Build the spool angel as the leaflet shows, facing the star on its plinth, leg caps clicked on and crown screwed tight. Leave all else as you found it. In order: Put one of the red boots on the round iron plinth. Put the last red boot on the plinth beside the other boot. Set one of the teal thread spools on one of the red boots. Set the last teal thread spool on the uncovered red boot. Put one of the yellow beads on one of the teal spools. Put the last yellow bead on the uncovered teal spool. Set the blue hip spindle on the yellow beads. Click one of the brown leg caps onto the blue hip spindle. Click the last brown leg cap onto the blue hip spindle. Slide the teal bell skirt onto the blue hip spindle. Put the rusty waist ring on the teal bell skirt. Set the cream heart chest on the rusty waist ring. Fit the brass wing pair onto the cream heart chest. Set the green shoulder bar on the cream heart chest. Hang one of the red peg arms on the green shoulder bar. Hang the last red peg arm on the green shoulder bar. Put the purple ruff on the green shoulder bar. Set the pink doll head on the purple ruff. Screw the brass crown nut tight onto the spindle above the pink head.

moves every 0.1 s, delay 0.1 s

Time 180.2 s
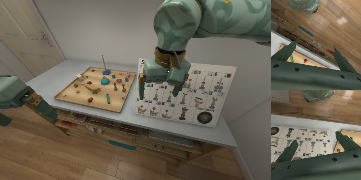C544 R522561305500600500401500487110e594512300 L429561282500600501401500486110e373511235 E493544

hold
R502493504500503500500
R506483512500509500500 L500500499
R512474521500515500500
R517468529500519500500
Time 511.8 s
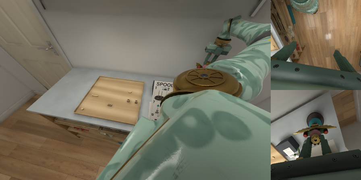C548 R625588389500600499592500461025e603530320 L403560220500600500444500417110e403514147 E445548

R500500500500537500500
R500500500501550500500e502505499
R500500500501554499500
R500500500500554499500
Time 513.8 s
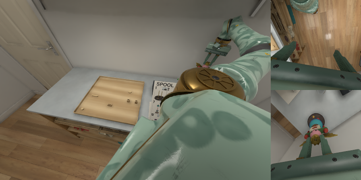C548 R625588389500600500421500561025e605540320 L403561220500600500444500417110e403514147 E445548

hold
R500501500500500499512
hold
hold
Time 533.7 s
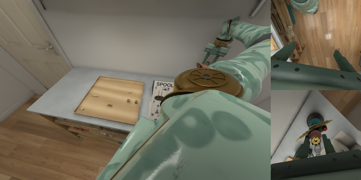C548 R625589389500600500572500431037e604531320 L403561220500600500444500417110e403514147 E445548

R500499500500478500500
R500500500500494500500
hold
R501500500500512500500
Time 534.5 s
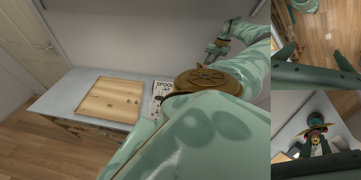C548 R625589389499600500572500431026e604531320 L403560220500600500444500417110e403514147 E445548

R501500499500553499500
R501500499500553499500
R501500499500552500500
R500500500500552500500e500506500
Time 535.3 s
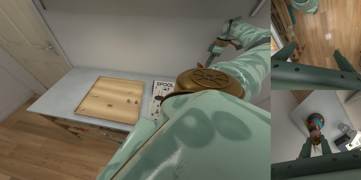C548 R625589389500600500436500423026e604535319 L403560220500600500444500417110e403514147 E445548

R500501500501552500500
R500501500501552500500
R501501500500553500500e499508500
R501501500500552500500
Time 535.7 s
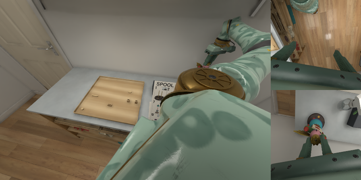C548 R625589389500600501401500487026e605537319 L403560220500600500444500417110e403514147 E445548

R501501500500552499500
R501501500500541499500
R500501500500521499500
hold
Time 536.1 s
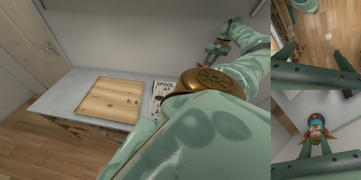C548 R625589389500600500416500554025e605539319 L403560220500600500444500417110e403513147 E445548

hold
R500501500500500500500
hold
hold
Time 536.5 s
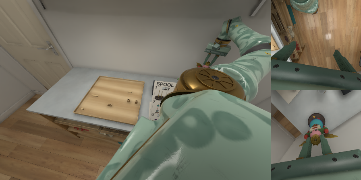C548 R625589389501600500419500558025e605539319 L403560220500600500444500417110e403513147 E445548

R500501501500499500512
hold
R500500500
hold
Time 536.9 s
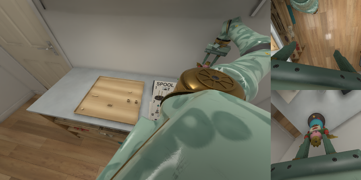C548 R625589389501600500419500558037e605540319 L403560220500600500444500417110e403513147 E445548

R500499499500489500500
R500499500500469500500e501499501
R500500500500453500500
R500500500500447501500
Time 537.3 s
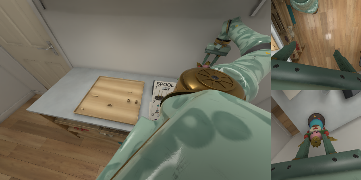C548 R625589389501600500409501542037e605540319 L403561220500600500444500417110e403514147 E445548

R501500499499447500500
R500499500499448500500e498494500
R500499500500447500500
R500499500500447501500
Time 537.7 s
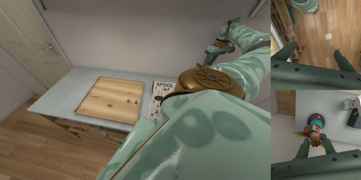C548 R625590389500600500405500468037e605537319 L403561220500600500444500417110e403514147 E445548

R500499500499447501500
R501500500499447500500e499497502
R500500500500447500500
R499500500500447501500
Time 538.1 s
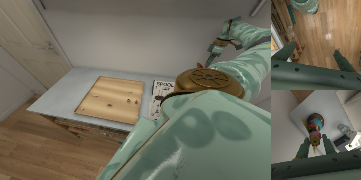C548 R625589389500600500453500412037e604534320 L403560220500600500444500417110e403513147 E445548

R500500499500447501500
R500499499500447500500
R500499500500447500500e499496499
R500499500499448500500
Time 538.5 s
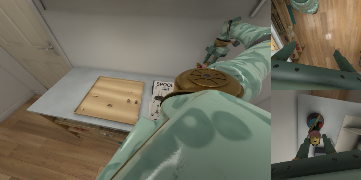C548 R625589389500600500527500404037e604532319 L403561220500600500444500417110e403514147 E445548

R501500500499447500500
R500500500500447501500e500498500
R500500500500459501463
R500499499500479500500
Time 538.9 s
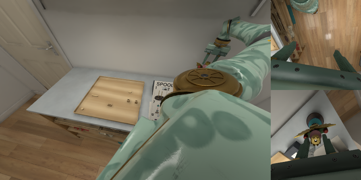C548 R625589389500600499586500449037e604530320 L403560220500600500444500417110e403514147 E445548

hold
hold
R501500500500512500500
R501500500500533500500
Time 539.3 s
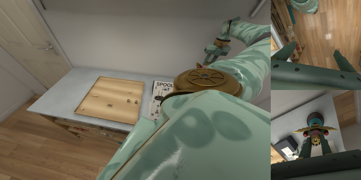C548 R625589389500600500594500466026e604530320 L403561220500600500444500417110e403514147 E445548

R500500500500549499500
R500500500500555499500e501506499
R500500500500555499500
R501500499500555499500
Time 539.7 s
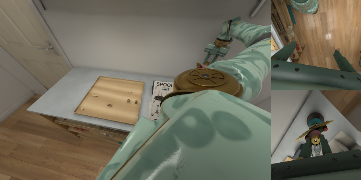C548 R625589389500600500558500419026e604532320 L403561220500600500444500417110e403514147 E445548

R501500499500555499500
R501500499500555499500e501507499
R500500499500555500500
R500500500500555500500
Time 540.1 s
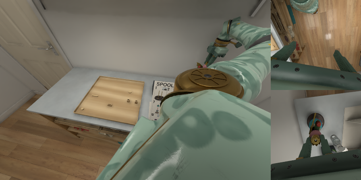C548 R625589389500600500484500401026e604534319 L403561220500600500444500417110e403514147 E445548

R500500500500555500500
R500500500500555500500e500507500
R500500499500555500500
R500501500501555500500
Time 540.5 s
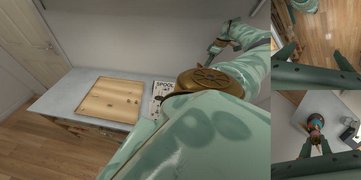C548 R625589389500600500419500442026e605536319 L403561220500600500444500417110e403514147 E445548

R500501500501555499500
R500501500500555499500e500508501
R501501500500555499500
R501501500500555499500
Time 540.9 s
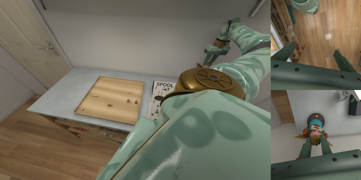C548 R625590389500600500401500516026e605539319 L403561220500600500444500417110e403514147 E445548

R501501499500543500500e499510501
R500501500500523500500
R500501500
hold
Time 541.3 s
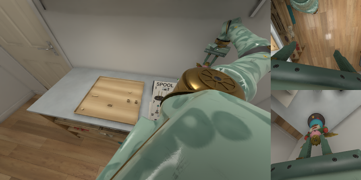C548 R625589389500600500427500569026e604542320 L403561220500600500444500417110e403514147 E445548

hold
R500501500500499500511
hold
hold
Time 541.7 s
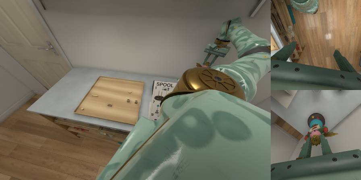C548 R625590389500600500428500569028e605542320 L403561220500600500444500417110e403514147 E445548

hold
R500499500500488500500
R500499500500468500500
R501499500500452500500
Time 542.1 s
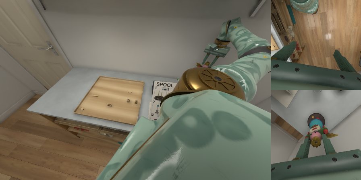C548 R625590389500600500424500565037e605542319 L403561220500600500444500417110e403514147 E445548

R501500499500446500500
R500500499499445500500e500495500
R500499500499446500500
R500499500500446501500
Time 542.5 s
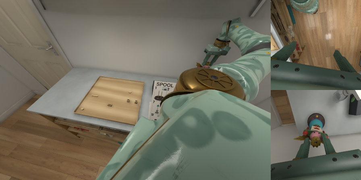C548 R625590389500600500400500498037e605539319 L403561220500600500444500417110e403514147 E445548

R500500500500445500500
R500500499500445500500e500494499
R500499500499446500500
R500499500499446501500
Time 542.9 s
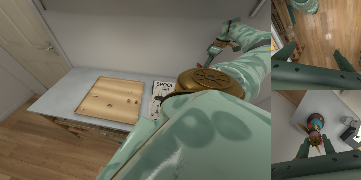C548 R625590389500600500431500428037e605536319 L403561220500600500444500417110e403514147 E445548

R500499500500446501500e500496501
R500500500500445500500
R500500499500446500500
R500500499499445500500e499496501
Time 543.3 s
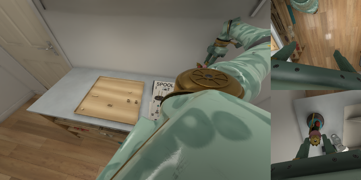C548 R625590389500600500501500400037e604534319 L403561220500600500444500417110e403514147 E445548

R500499500500445501500
R500499500500446501500
R501500500500446500500
R500500500500457500463
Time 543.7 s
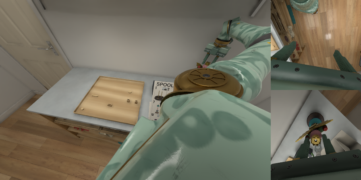C548 R625590389500600500571500430037e604531320 L403561220500600500444500417110e403514147 E445548

R500499500500478500500e500501500
R500499500500494500500
hold
R500499499500513500500
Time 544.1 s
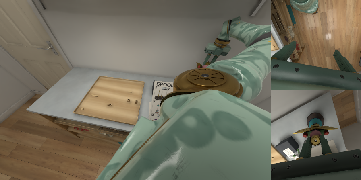C548 R625589389500600500593500462025e604531320 L403560220500600500444500417110e403514147 E445548

R500499499500535500500
R500499500500551500500
R500500500500557499500e501506499
R500500500500557499500
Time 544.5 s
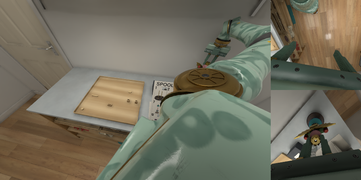C548 R625589389499600500569500428025e604531320 L403560220500600500444500417110e403514147 E445548

R500500499501558499500
R500499500500482500500
R500499500
hold
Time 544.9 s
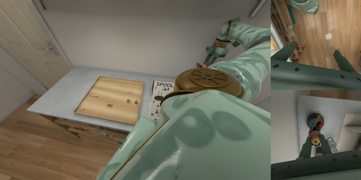C548 R625590389500600500527500404025e604533319 L403561220500600500444500417110e403514147 E445548

hold
hold
R500499500500508500500
R500499500500516500500e500504500
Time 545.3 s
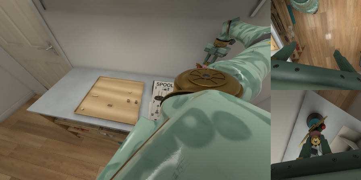C548 R625590389500600500549500413025e604532320 L403561220500600500444500417110e403514147 E445548

R500499500500518500500
R500500499500516500500
R500500499500513500500
R500499499500510500500
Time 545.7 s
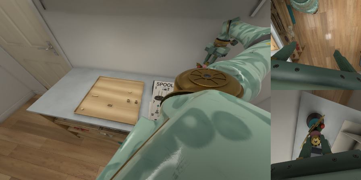C548 R625590389500600499530499405025e604533320 L403561220500600500444500417110e403514147 E445548

R500499500500506500500
hold
hold
hold
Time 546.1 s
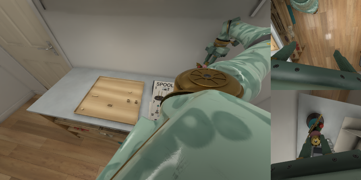C548 R625590389500600499522499402025e604533320 L403561220500600500444500417110e403514147 E445548

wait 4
R500498500500501500512
hold
hold
R500500499
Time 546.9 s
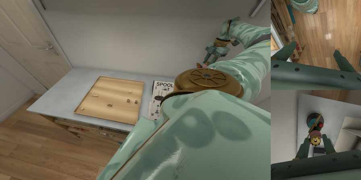C548 R625589389500600499521499402037e604533320 L403561220500600500444500417110e403514147 E445548

R500493499
R500481500
R504474496
R511476489
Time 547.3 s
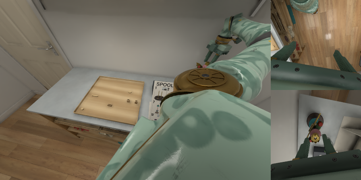C548 R625585389500600499521499402037e603531320 L403561220500600500444500417110e403514147 E445548

R520484479501500500540
R529492471501500500540e512498477
R535499466500500501540
R536502464499500500533
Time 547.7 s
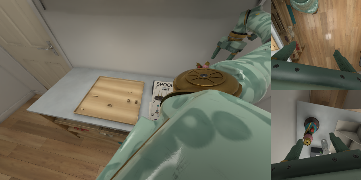C548 R634579380500600500521500402078e606527314 L403561220500600500444500417110e403514147 E445548

R534503466
R530502469500500500500
R524502475
R518501482
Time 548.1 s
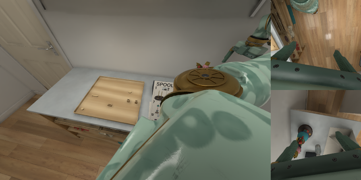C548 R648580367499600500521500402110e610527306 L403561220500600500444500417110e403514147 E445548

R511501490
R505500496
R501500499
hold
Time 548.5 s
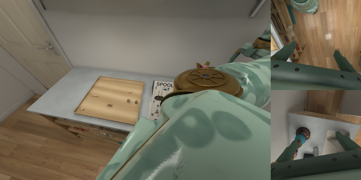C548 R652581363499600500521500402110e610527303 L403561220500600500444500417110e403514147 E445548

hold
hold
hold
hold
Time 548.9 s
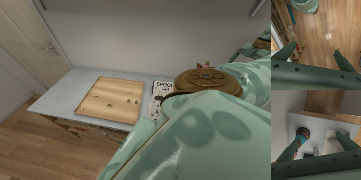C548 R652581363500600500521500402110e610527303 L403561220500600500444500417110e403514147 E445548

hold
hold
hold
hold
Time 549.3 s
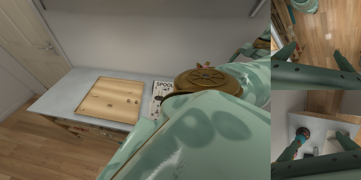C548 R652581363500600500521500402110e610527303 L403561220500600500444500417110e403514147 E445548

done
